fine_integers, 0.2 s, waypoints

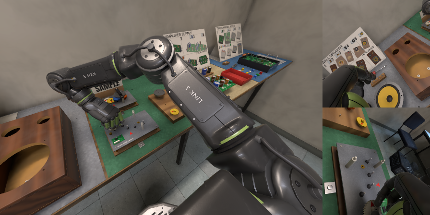R 448 -44 56, -6 8 -100, -67 -74 -2, 2, tips 18 34 107, 19 56 108, 6 45 63, -10 43 56, -22 42 51. L 249 346 353, 0 0 -100, -100 0 0, 96, tips 15 12 123, 21 -106 124, 4 -106 125, -13 -107 122, -28 -104 102. Base. Head -33 42. Camera 90 -43 433, 62 -40 -67, -54 -84 0
44821,-4366,5631,-28760,11153,1242,167,1764,3378,10673,1874,5593,10844,646,4497,6320,-982,4281,5616,-2180,4189,5113,24941,34636,35332,22231,-22190,36,9600,1501,1196,12309,2112,-10564,12424,401,-10617,12530,-1257,-10692,12153,-2816,-10435,10223,0,0,0,-5751,7367

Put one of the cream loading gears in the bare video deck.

44827,-4347,5680,-28760,11142,1239,0,1776,3594,10551,1947,5305,10644,646,4427,6579,-984,4184,5795,-2096,4114,5296,24955,34685,35316,22236,-22195,37,9600,1501,1196,12309,2112,-10564,12424,401,-10617,12530,-1257,-10692,12153,-2816,-10435,10223,-2,-9,0,-5723,7372
